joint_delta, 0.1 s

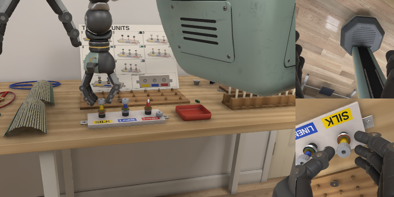R joints 95 2 -109 80 -72 8 117, 529 36 76, 0 1 -100, 62 78 0, 30, tips 0 -25 145, 23 23 147, 0 23 146, -23 23 146. L joints 147 53 -123 140 -75 32 -99, 360 245 283, 0 0 -100, 0 -100 0, 126, tips 0 76 145, 23 -74 147, 0 -74 147, -23 -74 147. Torso joints 708. Base. Camera -178 380 356, 76 -56 -34, -59 -81 2

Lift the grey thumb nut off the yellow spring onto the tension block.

R487504519495483487775494t500504500i500496500m500496500r500497500 B500500500
